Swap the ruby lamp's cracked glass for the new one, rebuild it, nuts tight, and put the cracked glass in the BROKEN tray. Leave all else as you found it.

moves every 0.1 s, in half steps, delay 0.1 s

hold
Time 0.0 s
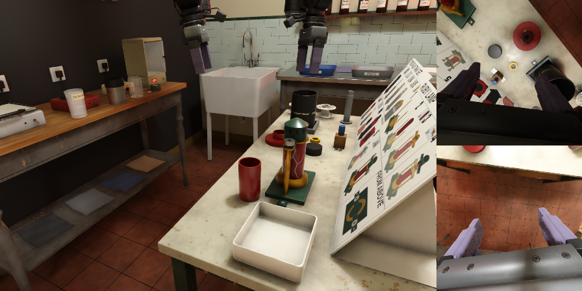C524 R491534474517599495482498402094e478497564 L574539479490599488488511599094e588488570

hold
Le514502493
hold
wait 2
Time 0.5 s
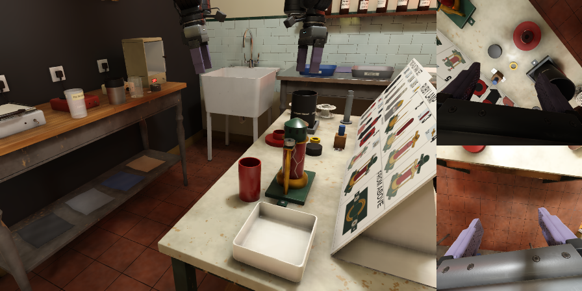C524 R491534474517599495482498402094e478497564 L574539479490599488488511599094e589489569

hold
hold
hold
B501502500
B505510500
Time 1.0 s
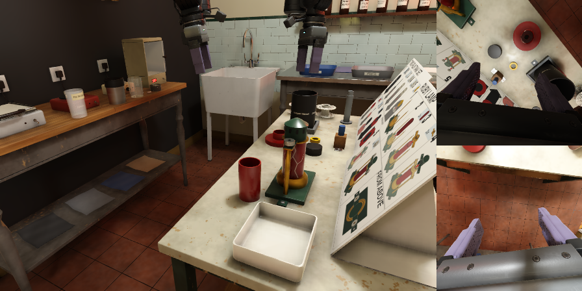C524 R491534474516599495482498402094e479497564 L574539479490599488488511599094e590489569

B511521500
B517533500
B522542499
B525548499
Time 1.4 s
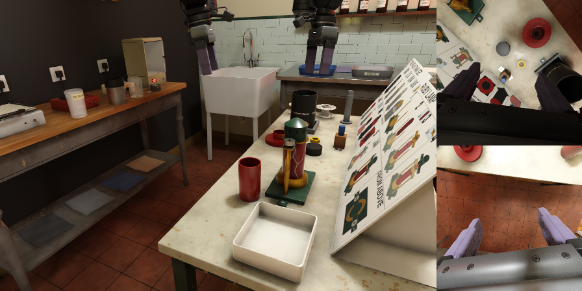C524 R498534464517599495481498402094e484497556 L581539470490599488488511599094e595489561

B527552500
B528554500
B528553499
B526548499
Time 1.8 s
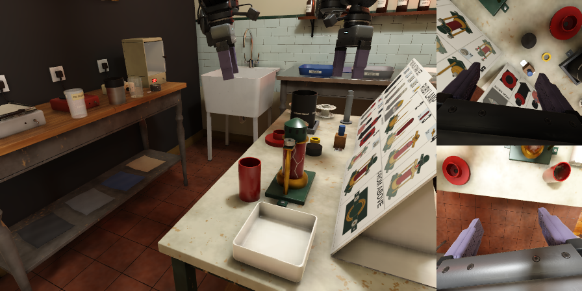C524 R515534440517598495481498402094e502497530 L598539444490599488489511599094e613489534

B522542500
B517533500
B512523500
B506511500
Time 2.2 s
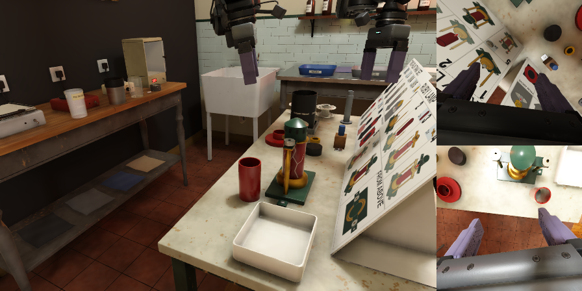C524 R525534425517599495481498402094e512497515 L608539430490599488489511599094e623489520

hold
hold
hold
hold
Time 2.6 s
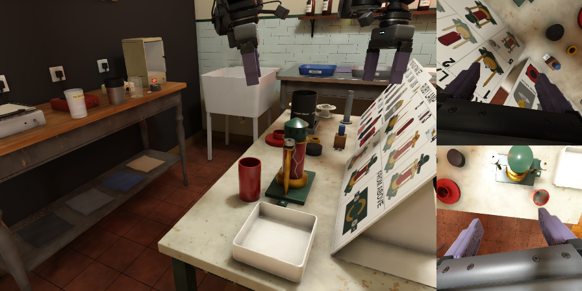C524 R525534425516599495481498402094e512497515 L608539430490599488489511599094e623489520

hold
R496500502 L498500499500502500500
R476502508500502500500 L489502498498510496500
R450504518500504500500 L481502497498518492500
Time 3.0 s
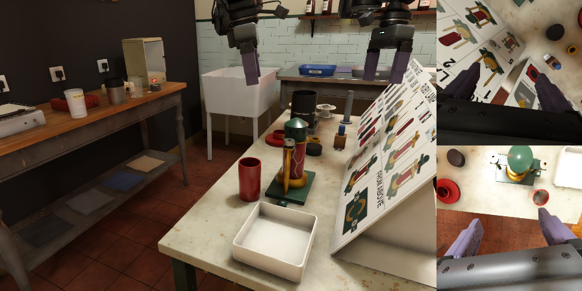C524 R524534425517599495481498402094e512497515 L608539430490599488490511599094e624489519

R430506528496510500500 L476504497496520491500
R415508533494518498500 L479504496496522491487
R404510536494526498500 L473504497493530488500
R406508532492532497500 L475502491488540485476
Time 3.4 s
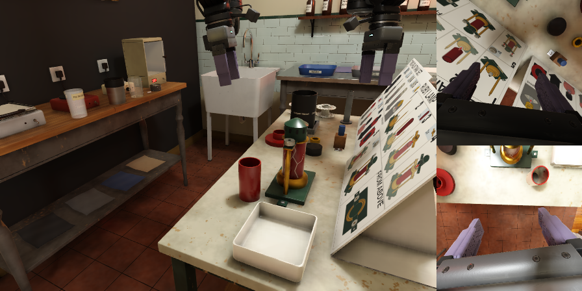C524 R507536432517598490471496404094e511499522 L603540429496599486508514599094e638488514

R406508535491532496500 L475502494488542485500
R405508534491532496500 L474502493488542485480
R406506532491532496500 L472502492487544487500
R412506529491530496500 L474502493486540489500
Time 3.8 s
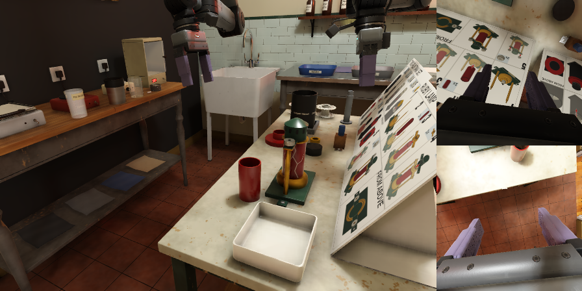C524 R486537439516596479448490415094e515499529 L597541427502597477542520589058e660484497

R447506520495518497500e511498490 L482500498492524495500
R483502504e485502498
Re473504502
Re473504502 L497500501499500502500
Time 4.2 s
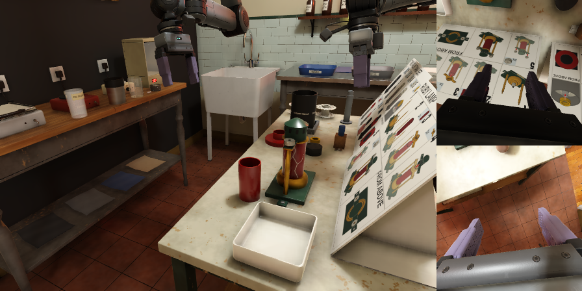C524 R476538443516595474438489422094e518499527 L594541427502596472555523580058e668480484

R483500504498506499500e487500494 L493500496496508500489
R442504520493520496500e510496478 L480500494490526494500
R432506525492522495500e511494472 L481502493488530492500
R465504511495512497500e495498482 L495500492493518496500
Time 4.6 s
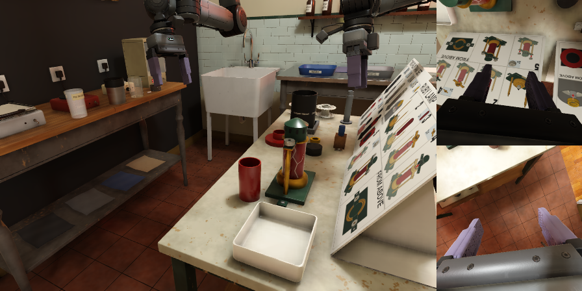C524 R467539446515594468430487430094e517499523 L592541425501594465567526570058e673476470

Re482502498
R490502505501504498500 L496500502498504499500
R458502514496514495500e489496481 L484500495489518498500
R424504525493524493500e487492461 L473500490483534496500
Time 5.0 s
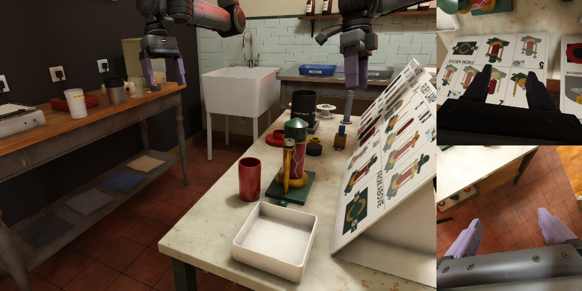C524 R462540448515593466425488435094e514499521 L590542425498592462573527563048e674473460

R408506532492528490500e477490450 L470502491482542495486e484484421
R405506534490530489500e470488447 L471502498481544497500e481502467
R404506538490530489500e462488447 L467502500481542500500e495496482
R407506533490530486500e455484448 L468500491480542501500e507486485
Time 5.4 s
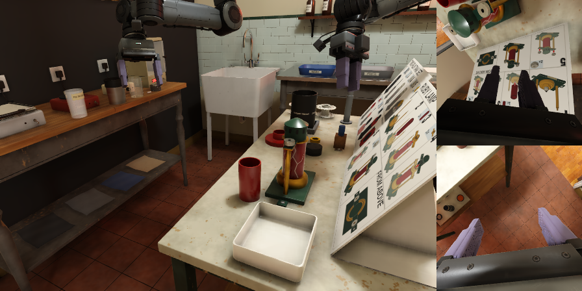C524 R441541456514588455412490454094e508496509 L583542423486586451589533531034e671471448

R405506534490530486500 L468502494481544504500
R404506536491528487500 L467502496481542504500
R406506535493524488500 L469500497485532505500
R408506536494518491500 L469500497491524504500
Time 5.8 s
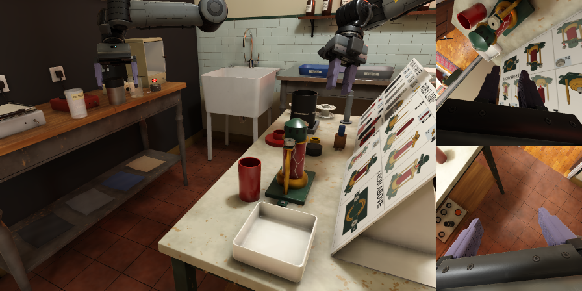C524 R420542463513583446403498474094e493491499 L576542422468578446593537499034e673468446

R424506530496510495500 L473502497492520505500
R445504522499506497500 L475502498492518505500
R471502512 L487502499
L496500500499504502500
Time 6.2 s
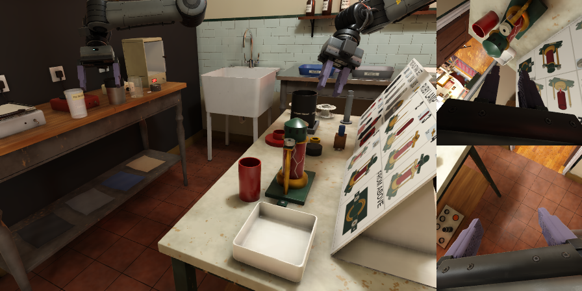C524 R407543468512582444402500479094e481487497 L571543422459574447591539485034e672468445

hold
hold
hold
hold
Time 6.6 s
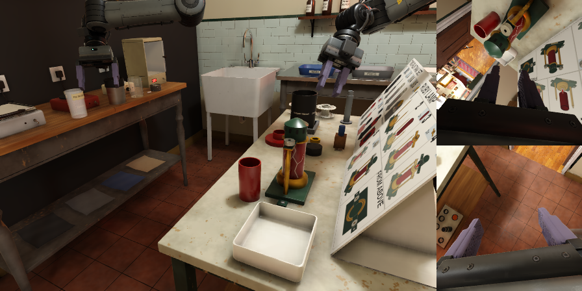C524 R407543468512582444402500480094e481487497 L571542422459574447590540485034e673467444

hold
R499502502
hold
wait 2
L497500501e493500488
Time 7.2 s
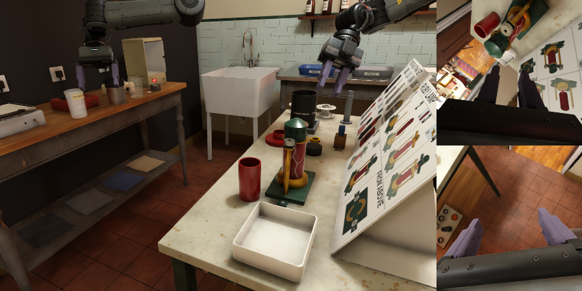C524 R407543468512582444402500480094e481487497 L571542422459574447590540485034e673467444

Le489494472
Le485490464
Le485490464
Le483490463
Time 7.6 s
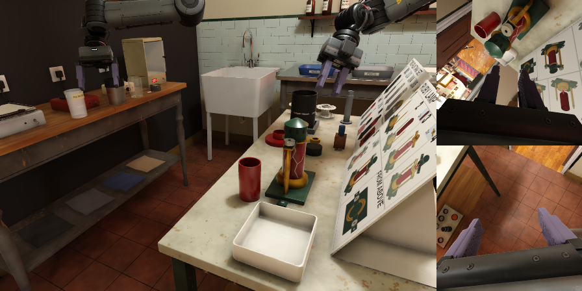C524 R407543468512582444402500480094e481487497 L570542422459574447590540485034e670465437

Le482488465
Le482488465
Le479488465
Le478490467
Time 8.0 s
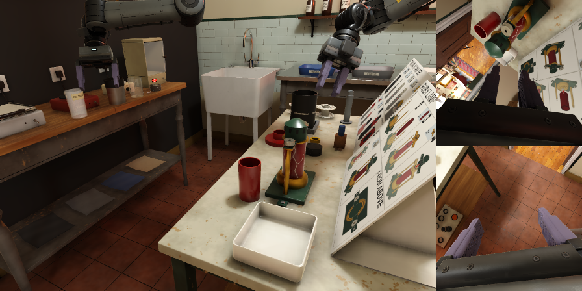C524 R407543468512582444402500479094e481487497 L570542422458574447590540485034e666463430

Le482490472
hold
L502500501
hold
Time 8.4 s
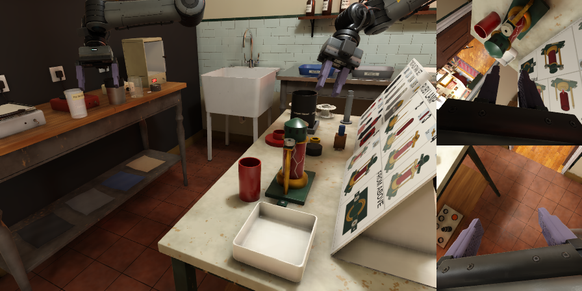C524 R407543468512582444402500479094e481487497 L570542422459574447590540485034e663462426

L500500500
hold
L497502501496510491500
L491506499487534473500
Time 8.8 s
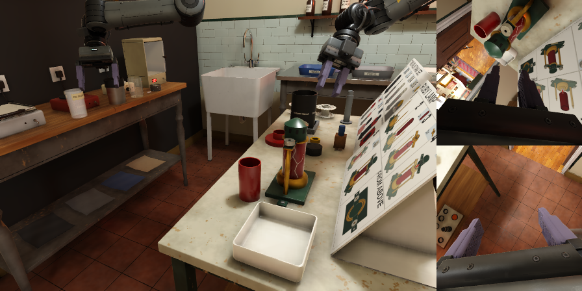C524 R407543468512582444402500479094e481487497 L571543422459574447591539484034e663462426

L487510499479556455500
L488510500474570448500e482484469
L493508500473578445500e483476468
L496506500473580445500e486474470
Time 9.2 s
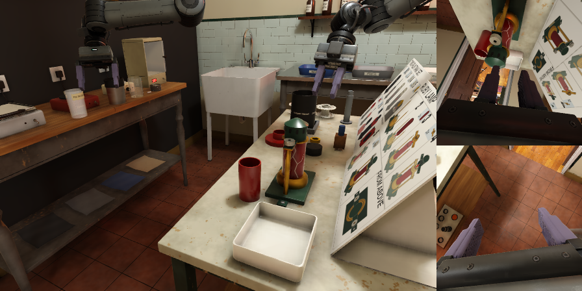C524 R407543468512582444402500479094e481487497 L568545422463580453575496434034e660458420

L496506502475582446500
L493506503477582447500
L494506501477584450500e478476472
L493506503479586451500
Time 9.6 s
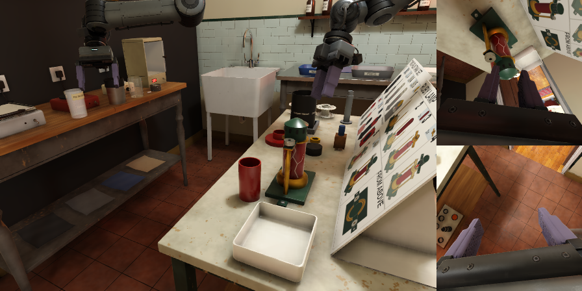C524 R407543468512582444402500479094e481487497 L567546422468585458522464409034e657455416

L493506503481586452500
L495508504483588456500e465484473
L496508502485590457500e458482469
L494506501485590457500e451486469
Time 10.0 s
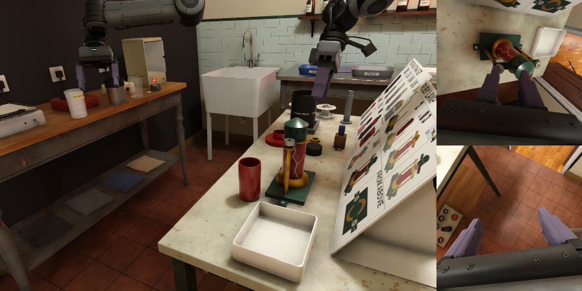C524 R407543468512582444402500480094e481487497 L565547422472590465447456427034e650450409

L496508502485590460500
L496508502487592461500e443480471
L494508501489592462500e440478468
L492506502491592466500e440474471
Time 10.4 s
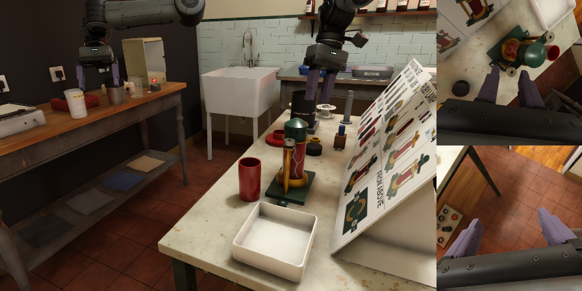C524 R407543468512582444402500480094e481487497 L564549422478594472404474488034e639446403

L495506504492594469500
L494506501493596470500
L494506501495598471500e460484489
L494504501496598473500
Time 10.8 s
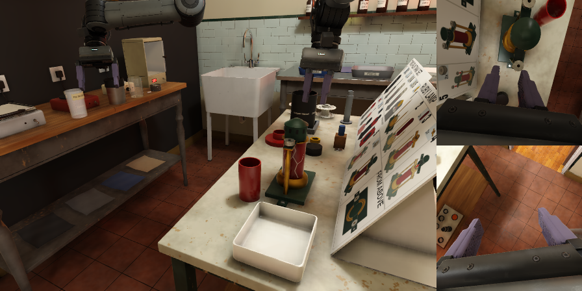C524 R407543468512582444402500480094e481487497 L563550423485597481424501566034e625440397

L495506504496596476500e468490494
L493506500498598477500e473496497
L493506503501600479500
L494504501502600482500e478496498
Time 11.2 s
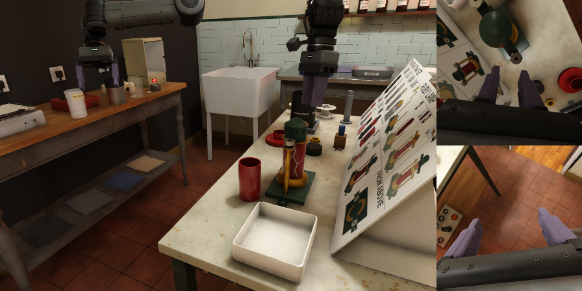C524 R407543469512582444402500480094e481487497 L562551423491599488482510598034e620439396

L494504501504598483500
L495506504505598484500e478502500
L490504501505596489500
L490508501506590490500
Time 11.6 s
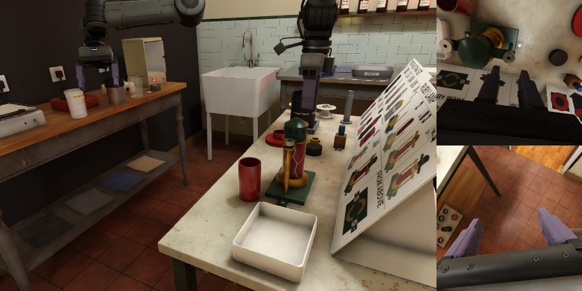C524 R407543468512582444402500480094e481487497 L560553424497600497563504578034e613437395

L489508498506570494500
L493504500504536498500
hold
hold
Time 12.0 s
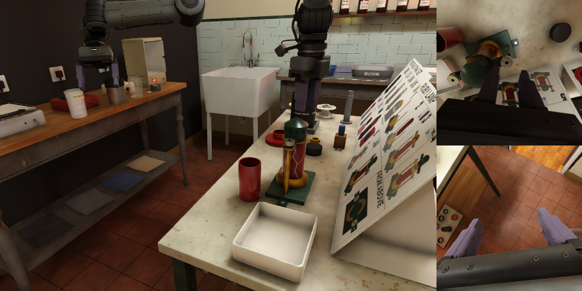C524 R407543468512582444402500479094e481487497 L559554424500600500585500553034e608435395

L491510499
L486524500
L489538502
L497544501
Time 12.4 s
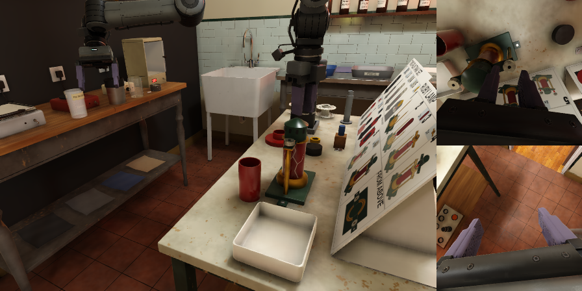C524 R407543468512582444402500480094e481487497 L556557424500600500585500553034e606437396

L500536500
L500526500
L500518500
L500510500
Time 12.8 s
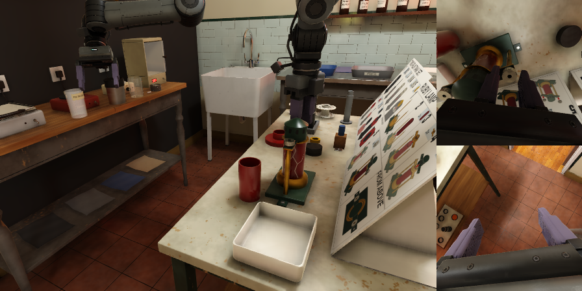C524 R407543468512582444402500480094e481487497 L556565424500600500585500553034e604443398

hold
hold
L500500500500500500479
hold
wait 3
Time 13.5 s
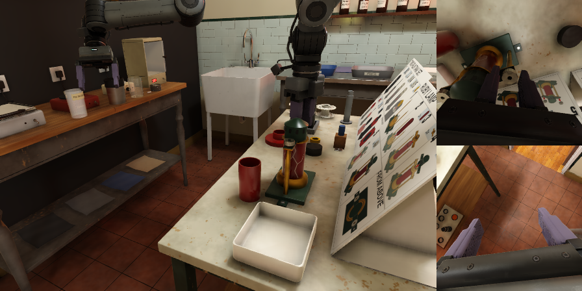C524 R407543468512582444402500479094e481487497 L556566424500600500585500553034e604444398

hold
hold
hold
L498500499500452500500
L498500499500402500500
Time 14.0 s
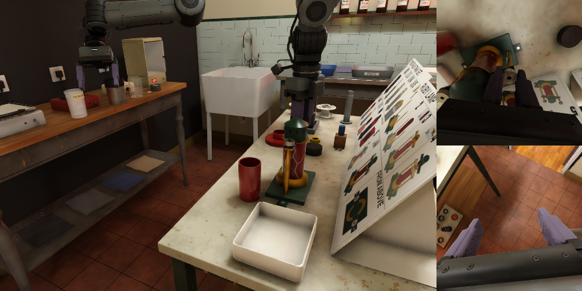C524 R407543468512582444402500480094e481487497 L557566424500600500582500558024e604444398

L498500499500386500500
L498500499500386500500
L498500499500388500500
L498500499500388500500
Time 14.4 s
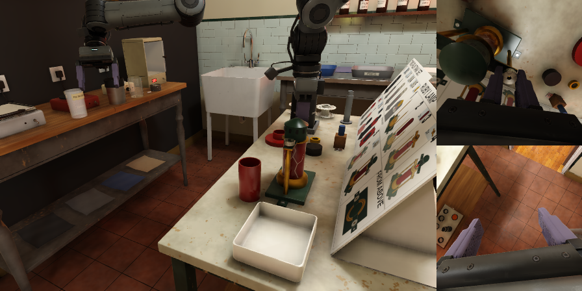C524 R407543468512582444402500479094e481487497 L557566424500600500509500600024e611450400

L497500501500386500500
L497500501500386500500
L497500501500388500500e519524515
L497500501500388500500
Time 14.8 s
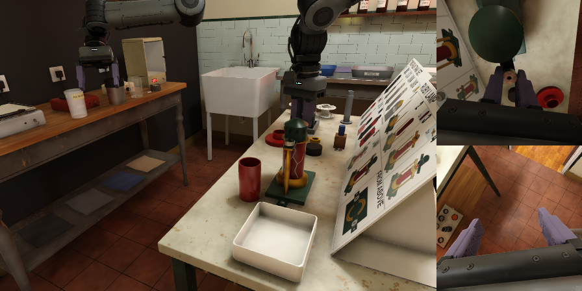C524 R407543468512582444402500480094e481487497 L557566424500600500429500571024e617457404

L497500501500386500500
L497500501500386500500
L497500501500388500500
L497500501500388500500e513522518
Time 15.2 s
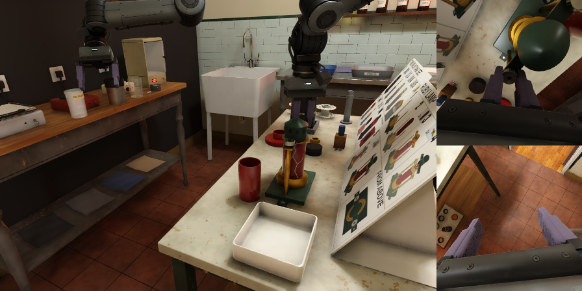C524 R407543468512582444402500479094e481487497 L557566424500600500402500481024e623465409

L497500501500386500500
L497500501500386500500
L497500501500388500500
L497500501500388500500
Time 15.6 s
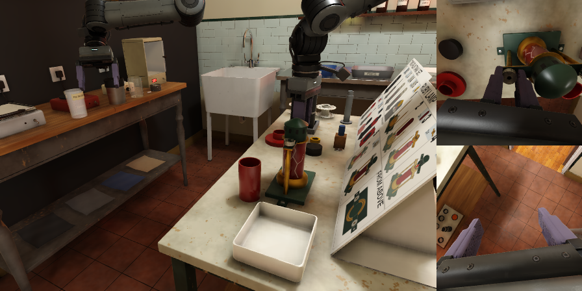C524 R407543469512582444402500480094e481487497 L557566424500600500452500412024e626470414

L497500501500388500500
L497500501500386500500e506520520
L497500501500386500500
L497500501500388500500
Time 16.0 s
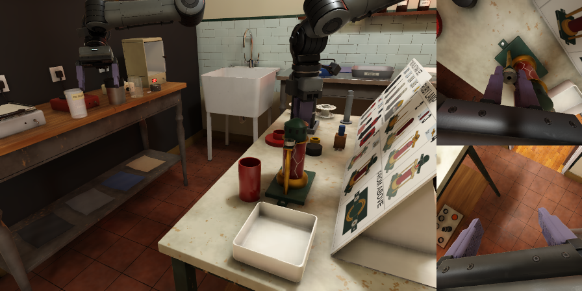C524 R407543468512582444402500480094e481487497 L557565424500600500537500407024e627475419

L498500499500388500500
L498500499500394500510
L498500499500434500508
hold
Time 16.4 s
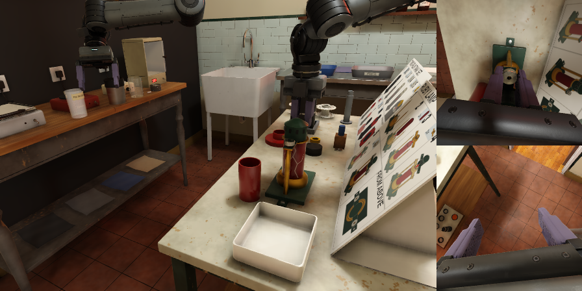C524 R407543469512582444402500479094e481487497 L557565424500600500587500451024e629479424

hold
L499500502
L501500503500500500500
L499500502500508500500
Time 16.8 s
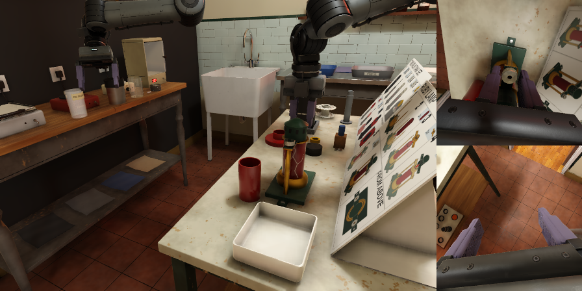C524 R407543468512582444402500480094e481487497 L556565424500600500589500455032e629480424

L500500500500550500500
L500500500500592500500e496478473
L501500498500610500500
L500500500500614500500
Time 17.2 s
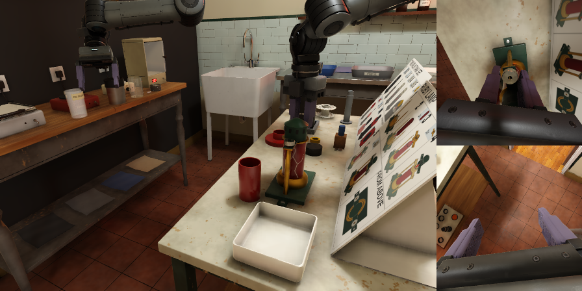C524 R407543468512582444402500480094e481487497 L556565424500600500558500419032e628477421

L500500500500614500500
L500498500500614500500
L500498500500614500500
L500500500500614500500e487472473
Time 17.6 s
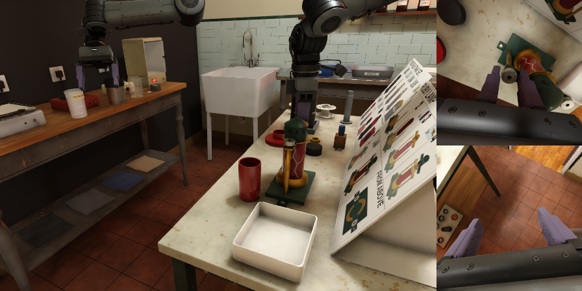C524 R407543468512582444402500479094e481487497 L556565424500600500474500403032e626472416

L500500500500616500500
L500500500500614500500
L500500500500614500500
L500500500500614500500
